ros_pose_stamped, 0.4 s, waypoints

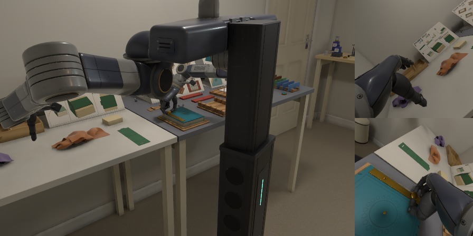R 462 -318 38, 0 4 -100, 23 97 4, 7, tips 17 31 106, 18 62 108, 6 44 64, -10 42 57, -21 40 52. L 472 362 223, 47 -28 -84, -72 43 -55, 96, tips 15 12 123, 21 -106 124, 4 -106 125, -13 -107 122, -28 -104 102. Base. Camera -440 761 583, 57 -73 -38, -79 -61 -2
right_pose: {position: {x: 0.4621, y: -0.3176, z: 0.0378}, orientation: {x: -0.117, y: -0.993, z: -0.021, w: 0.001}}
right_gripper: {position: 0.0072}
right_thumb: {thumb_x: 0.0172, thumb_y: 0.0306, thumb_z: 0.1063}
right_index: {index_x: 0.0178, index_y: 0.0621, index_z: 0.1083}
right_middle: {middle_x: 0.0065, middle_y: 0.0437, middle_z: 0.0643}
right_ring: {ring_x: -0.0097, ring_y: 0.0416, ring_z: 0.0567}
right_little: {little_x: -0.0212, little_y: 0.0399, little_z: 0.0521}
left_pose: {position: {x: 0.4722, y: 0.3616, z: 0.2232}, orientation: {x: -0.471, y: 0.835, z: -0.248, w: 0.140}}
left_gripper: {position: 0.0960}
left_thumb: {thumb_x: 0.0150, thumb_y: 0.0120, thumb_z: 0.1231}
left_index: {index_x: 0.0211, index_y: -0.1057, index_z: 0.1242}
left_middle: {middle_x: 0.0040, middle_y: -0.1062, middle_z: 0.1253}
left_ring: {ring_x: -0.0125, ring_y: -0.1069, ring_z: 0.1216}
left_little: {little_x: -0.0281, little_y: -0.1044, little_z: 0.1022}
base: {forward: 0.0000, left: 0.0000, turn_left: 0.000}

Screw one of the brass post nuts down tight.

right_pose: {position: {x: 0.4620, y: -0.3190, z: 0.0382}, orientation: {x: -0.466, y: -0.884, z: -0.022, w: -0.012}}
right_gripper: {position: 0.0000}
right_thumb: {thumb_x: 0.0174, thumb_y: 0.0341, thumb_z: 0.1041}
right_index: {index_x: 0.0190, index_y: 0.0553, index_z: 0.1053}
right_middle: {middle_x: 0.0065, middle_y: 0.0441, middle_z: 0.0632}
right_ring: {ring_x: -0.0107, ring_y: 0.0426, ring_z: 0.0559}
right_little: {little_x: -0.0212, little_y: 0.0409, little_z: 0.0512}
left_pose: {position: {x: 0.4721, y: 0.3616, z: 0.2233}, orientation: {x: -0.471, y: 0.835, z: -0.248, w: 0.140}}
base: {forward: 0.0001, left: 0.0001, turn_left: 0.000}
